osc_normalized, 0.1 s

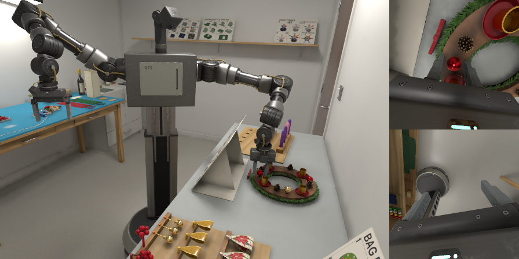R 345 -452 314, 0 0 -100, 0 -100 0, 110. L 432 451 48, 0 0 -100, 29 96 0, 41. Base. Camera 1397 -43 645, -92 16 -35, 16 99 3

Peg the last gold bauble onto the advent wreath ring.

[0.000, 0.000, 0.000, 0.000, 0.000, 0.000, -1.00, -0.009, 0.000, 0.064, 0.000, 0.000, 0.000, 0.25, 0.000, 0.000, 0.000]
